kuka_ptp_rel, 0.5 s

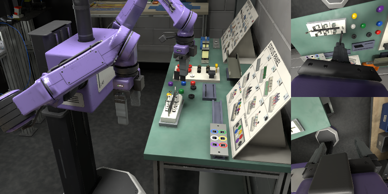R joints 158 79 55 120 -6 -145 100, 361 -340 202, 0 0 -100, 0 -100 0, 94. L joints 151 11 47 97 -5 -86 63, 446 40 166, 0 1 -100, 22 97 1, 2. Torso joints 655. Camera 662 -1039 672, -29 82 -49, 95 31 -4

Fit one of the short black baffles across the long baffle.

L: PTP_REL {A1 1.43, A2 -4.63, A3 -0.75, A4 0.24, A5 2.44, A6 3.81, A7 7.62}
L: GRIP(0.0)
